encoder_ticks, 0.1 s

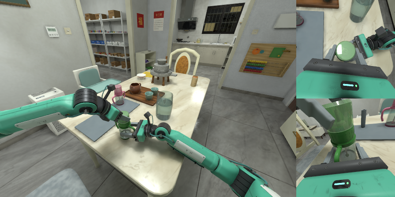R joints 50 16 -64 101 -104 31 -23, 540 190 810, 13 97 -22, 99 -13 0, 64. L joints 85 63 -75 130 -108 65 35, 541 191 904, 54 -38 -75, -59 -81 -1, 58. Torso joints 449. Base. Camera 143 13 1263, 85 11 -52, 13 -99 0
2612,2231,1319,3194,869,2404,1783,64,3017,2766,1197,3532,824,2787,2442,58,449,0,0,2048

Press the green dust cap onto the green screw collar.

2612,2230,1320,3191,871,2404,1782,55,3001,2766,1190,3531,808,2777,2442,45,449,0,0,2048
